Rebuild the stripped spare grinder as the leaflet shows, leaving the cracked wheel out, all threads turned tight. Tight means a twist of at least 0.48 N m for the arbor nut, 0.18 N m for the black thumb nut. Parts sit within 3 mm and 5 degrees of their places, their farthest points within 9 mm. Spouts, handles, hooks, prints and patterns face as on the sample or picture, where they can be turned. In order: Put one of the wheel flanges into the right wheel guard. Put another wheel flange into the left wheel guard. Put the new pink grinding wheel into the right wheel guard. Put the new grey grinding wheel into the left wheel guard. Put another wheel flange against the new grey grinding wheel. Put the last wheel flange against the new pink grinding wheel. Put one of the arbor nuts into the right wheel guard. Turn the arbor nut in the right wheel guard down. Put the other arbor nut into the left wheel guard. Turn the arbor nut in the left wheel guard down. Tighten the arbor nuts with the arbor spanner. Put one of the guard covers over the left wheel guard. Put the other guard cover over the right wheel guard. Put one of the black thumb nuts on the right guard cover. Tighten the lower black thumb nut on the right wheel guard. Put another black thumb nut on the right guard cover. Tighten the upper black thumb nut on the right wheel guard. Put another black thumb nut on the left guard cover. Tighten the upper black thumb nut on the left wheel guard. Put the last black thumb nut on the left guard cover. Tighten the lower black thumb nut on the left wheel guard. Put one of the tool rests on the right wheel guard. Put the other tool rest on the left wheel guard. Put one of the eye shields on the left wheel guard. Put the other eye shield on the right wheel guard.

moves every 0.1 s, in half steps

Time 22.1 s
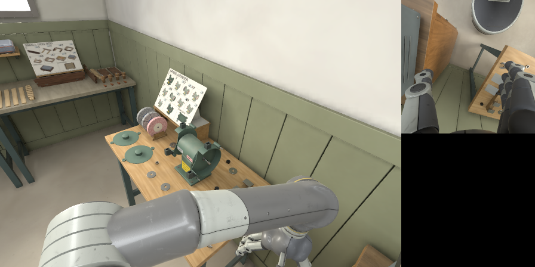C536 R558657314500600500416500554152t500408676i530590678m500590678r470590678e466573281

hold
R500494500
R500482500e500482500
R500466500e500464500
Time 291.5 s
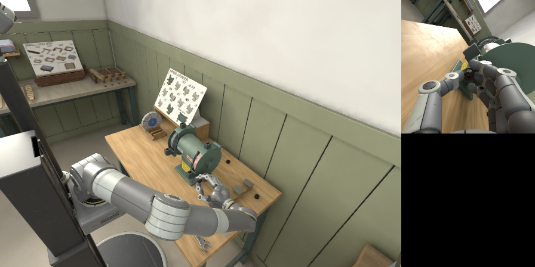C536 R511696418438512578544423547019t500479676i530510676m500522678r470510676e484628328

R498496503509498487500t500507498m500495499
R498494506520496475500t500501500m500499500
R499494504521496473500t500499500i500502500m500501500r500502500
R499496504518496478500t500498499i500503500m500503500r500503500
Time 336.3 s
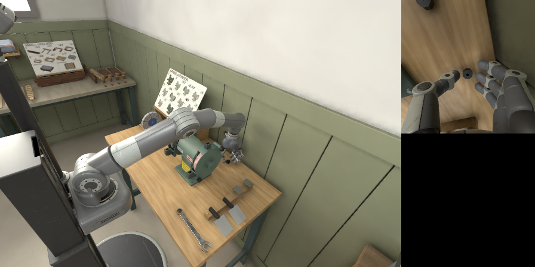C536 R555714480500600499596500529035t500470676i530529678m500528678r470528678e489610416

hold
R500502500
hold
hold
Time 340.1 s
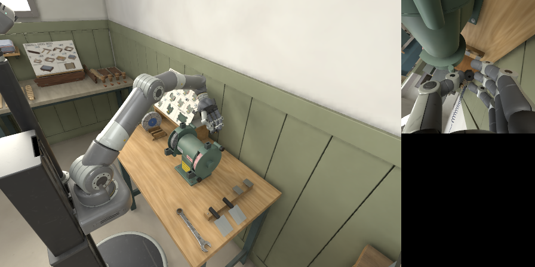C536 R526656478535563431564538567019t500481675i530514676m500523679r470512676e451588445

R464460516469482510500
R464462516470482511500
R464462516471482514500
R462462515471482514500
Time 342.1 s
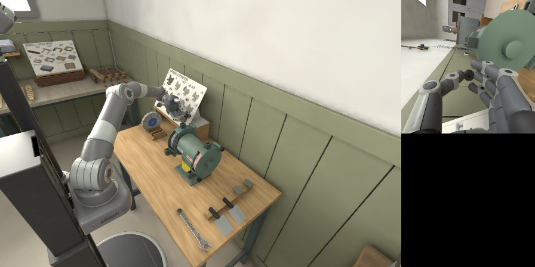C536 R485654506563507423486599498019t500481676i530514676m500523679r470512676e410613473

R505548493478490514500t500507498m500487496
R516528477485494511500t500505498i500501500m500488496r500501500
R515510479493496507500e517480493
Rt500504499i500502501m500489497r500502501
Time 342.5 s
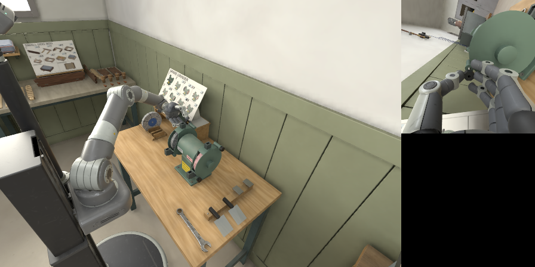C536 R487662504567503426478596484019t500480676i530514676m500522679r470512676e411613473

Rm500490497
Rt500506498m500488496
Rt500506498m500489497
Rt500505498m500490497
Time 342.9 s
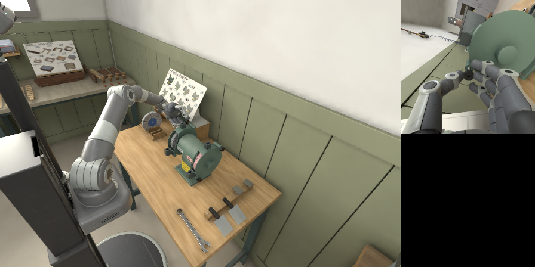C536 R487662504567503426478596484019t500479677i530516677m500522679r470513677e412612473

R500500500r500501500
Rt500504498i500501500m500491497
hold
R502502497t500505498m500490497
R502504494t500508498i500499500m500489497r500499500
R503502492t500510496i500497499m500487496r500497499
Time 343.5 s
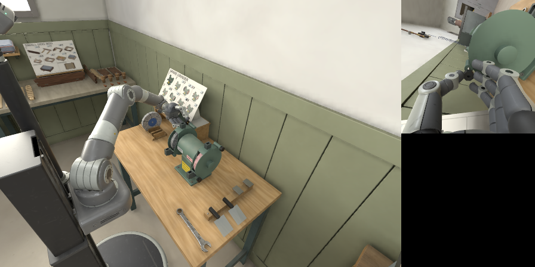C536 R487662503567503426478596484019t500479676i530516677m500522679r470514677e412612473

R505500493t500511496
R505500493
R505500493t500508497m500488496
R505500493
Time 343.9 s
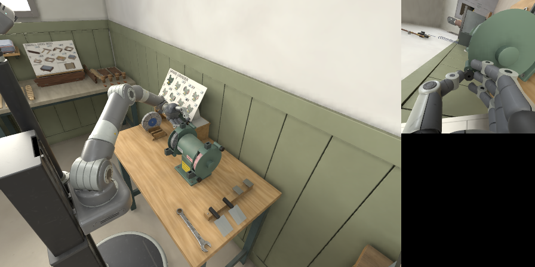C536 R488662502567503426478596484019t500480676i530514677m500522679r470512676e413611472

R505500493t500507498r500501500
R503500495i500501500
hold
hold
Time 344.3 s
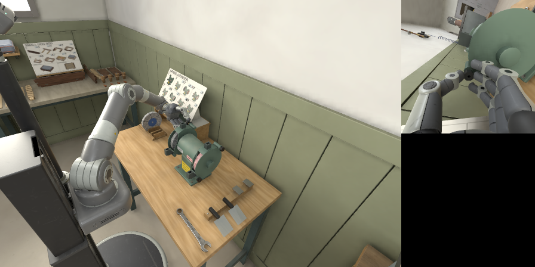C536 R488662501567503426478596484019t500480676i530514677m500522679r470512676e413610472

R505500496m500487496
R506500495501500498500
R505500493503502495500
R503500495509502491500
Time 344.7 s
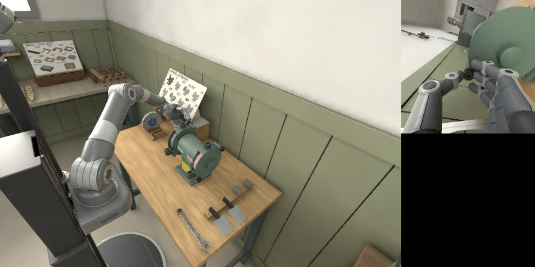C536 R489662500567503426480597485019t500479676i530515677m500521679r470512676e414610472

R503502495512502486500
R503502495518502481500
R505502496530502467500
R505502496541502456500e515494496
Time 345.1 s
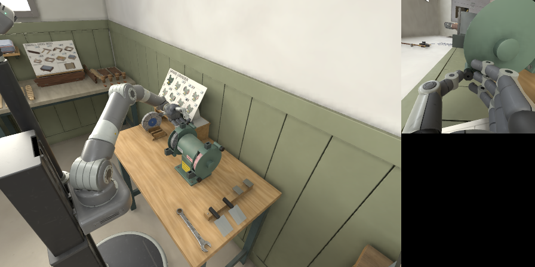C536 R489662500567503426496600501019t500479677i530515677m500521679r470512676e414610472

R503502495547502447500
R505502496546502449500
R505502496529502469500
R505502496510500490500
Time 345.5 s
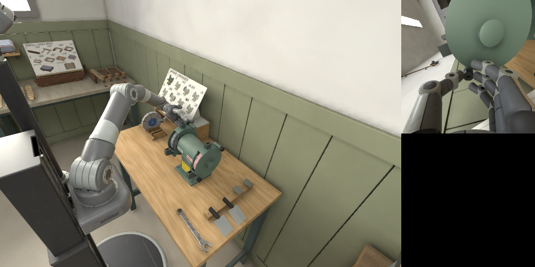C536 R489662500567503426528591529019t500479677i530515677m500521679r470512676e416609471

R505502496501500498500
hold
R501500498
hold
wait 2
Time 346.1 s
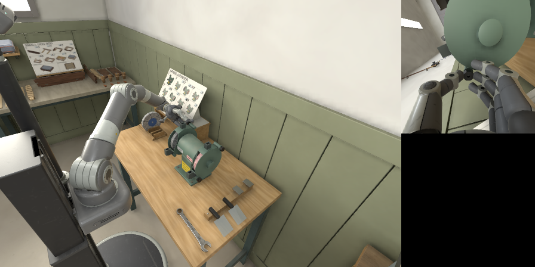C536 R489662500567503426529591530019t500479677i530515677m500521679r470512676e416609471

R501500498
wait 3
R501500498499500502500m500490496
R504500498489500512500t500504499m500495499
R504502498477498526500t500499500m500500501
R504502498466498537500t500498500i500502500m500502500r500502500
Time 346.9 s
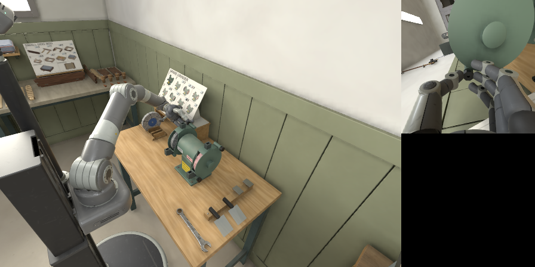C536 R489662500567503426520595522020t500478677i530515677m500521679r470512676e415609472

R505500496457498548500t500497500i500504500m500503500r500504500
R504500498453498553500t500497499i500505500m500504499r500505500
R500500500457498551500t500497499i500505500r500507500e498502503
R494502501474500530500i500505501m500501499r500507501
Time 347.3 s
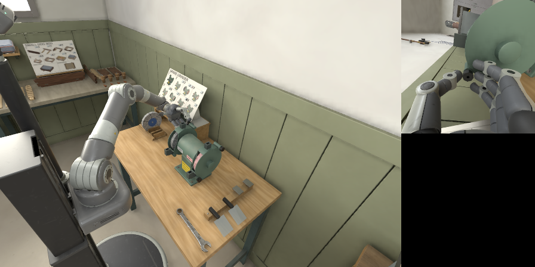C536 R490662500567503425483598489027t500474676i530519677m500525679r470517676e414610472

R488506499492504511500t500499499m500499499
R475508487502516504500i500503501r500504501
R466504476502524501500t500502500r500502501
R480480486491512491500
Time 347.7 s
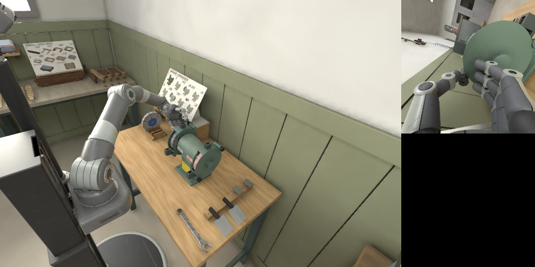C536 R484664497558505419476596488028t500473676i530523677m500524678r470523677e412612473

R503456502482498485500t500502500e461522510
R525476517489484492500e484504501
R541504529502474501500e519480491
R550510530508470503500r500493499
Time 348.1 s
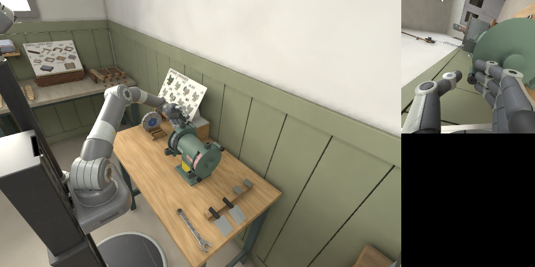C536 R488660500566497425482596480031t500474676i530523678m500529679r470525678e409613473

R548510536508470503500m500494499
R525528520512484511500m500491498r500499500
R501542498517500517500m500496499
R478526479509514511500i500496500m500499500r500501500
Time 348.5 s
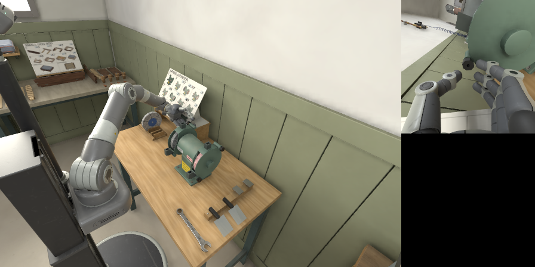C536 R494666504573508433477596487025t500474676i530525678m500523678r470523678e415609471

R460496470499524502500
R453486467495530497500
R450490463495530494500
R473472479486516488500t500507498
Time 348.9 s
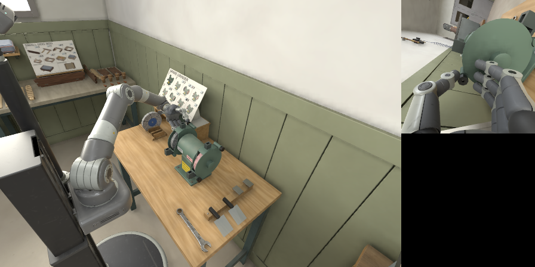C536 R485664497559505420476596489029t500471677i530523678m500523678r470524678e410612473

R502454504479500485500
R525476520489486492500t500501500e503502500
R540504530503474500500
R547512531508470503500r500493498
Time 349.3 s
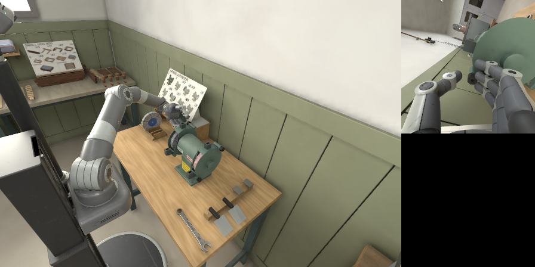C536 R488660500566497425482596480031t500474676i530523678m500529679r470526679e409612473

R549510535507470505500r500497499
R526528518512484511500m500491498r500499500
R501542498517500517500i500495499m500496499
R478526479509516511500m500499500
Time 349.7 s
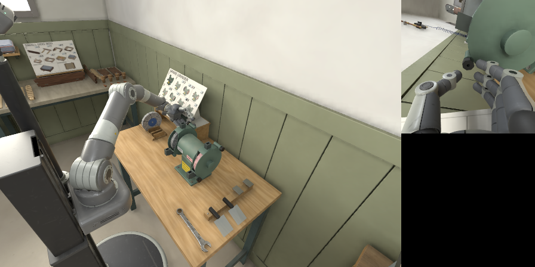C536 R494666504574508433477596487026t500474676i530524679m500523678r470524678e415608471

R460496470497524500500
R453488467495528497500m500501500
R450488463493530495500t500505499
R473472479485516490500t500508498
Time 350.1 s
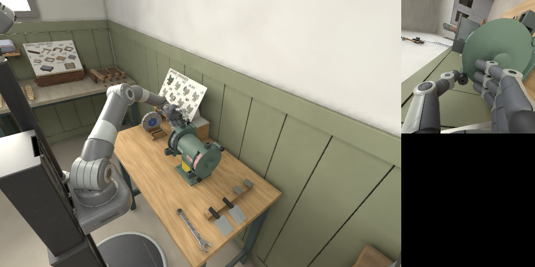C536 R485664497559505420476596489029t500471677i530524678m500523678r470524678e410612473

R503454502480500483500
R523476519490486490500t500502499e502502501
R539504528502474501500t500500499
R549510532507470505500t500499500r500493498
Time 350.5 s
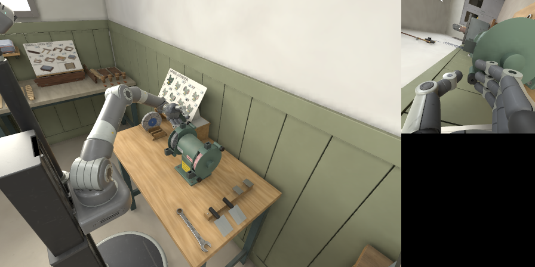C536 R488660500566497425482596480030t500475676i530523678m500529679r470526679e410612473

R549510535508470503500m500494499r500497499
R526530518512484511500m500491499r500499500
R501542498517500517500m500496499
R478526479509516511500i500496499m500499500
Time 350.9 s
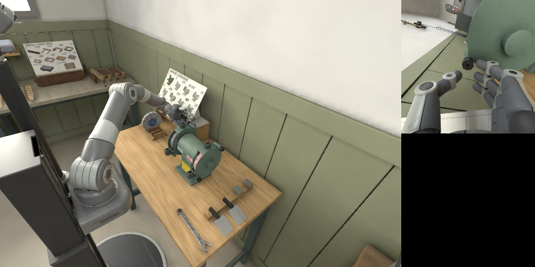C536 R494666504574509433477596487025t500474676i530524679m500523678r470523678e416608471

R460496470497524500500
R453488467493530495500m500501500
R450488463495530494500t500505499
R473472479487516491500t500508498i500501500
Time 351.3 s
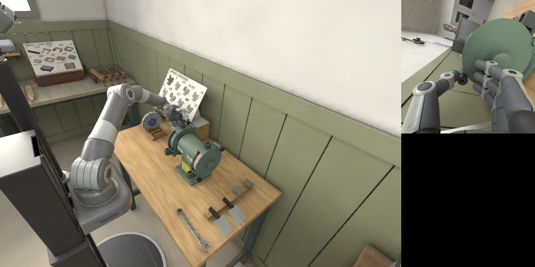C536 R485664497559505420476596489030t500470677i530523678m500523678r470523678e411612473

R503454502480500486500t500505499e475518507
R525476520490484490500t500502500e503500500
R539504528503474500500
R547510531505470503500r500493498
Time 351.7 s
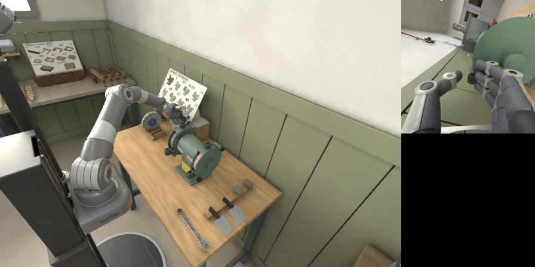C536 R488660500566497425482596481031t500475676i530524678m500529679r470525679e410612473

R549510534505470503500t500499500m500494499r500498499
R526530518512484511500i500499500m500491498
R501542498517500517500
R478526479509516511500m500499500
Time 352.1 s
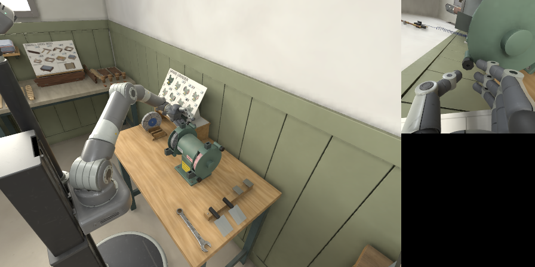C536 R494666504574508433477596486025t500474676i530525678m500523678r470523678e416608471

R459496468499526502500
R453486467495530497500
R450490463496530495500t500505499
R472486478492518494500t500508498
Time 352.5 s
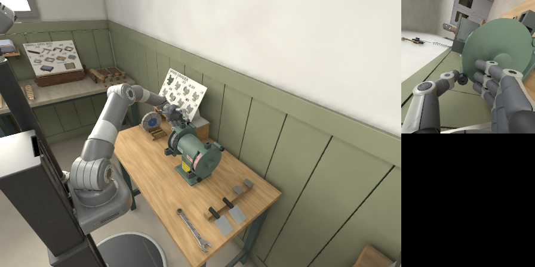C536 R485664496559506420476596489029t500470677i530523678m500523678r470523678e411611473

R495480497490504493500e488514506
R503484502492500494500t500502500
R503494500497500498500
R500500500t500499500
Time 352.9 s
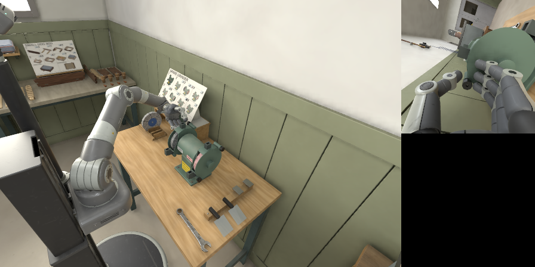C536 R484661496558500418479596485025t500475676i530523678m500523678r470523678e409613474

hold
hold
hold
R502484501493498495500
R507474505489494492500
